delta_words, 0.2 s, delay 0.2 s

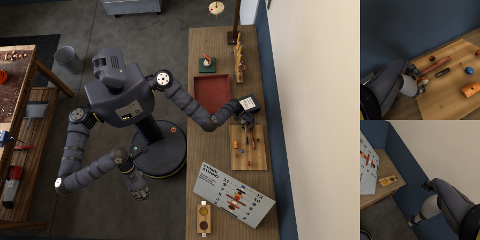R -302 1161 173, 0 100 0, 43 0 -90, 96, tips 15 -12 123, 21 106 124, 4 106 125, -13 107 122, -28 104 102. L 262 1600 588, -5 93 -37, -99 -1 12, 11, tips 15 -28 124, 15 -66 125, 7 -43 74, -10 -40 66, -21 -39 59. Camera 2424, -11 92 38, 99 12 0

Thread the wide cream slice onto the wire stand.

R right 0 L down 3 tipaway 0 close 4t500496500i500504500m500500500r500500500l501500499
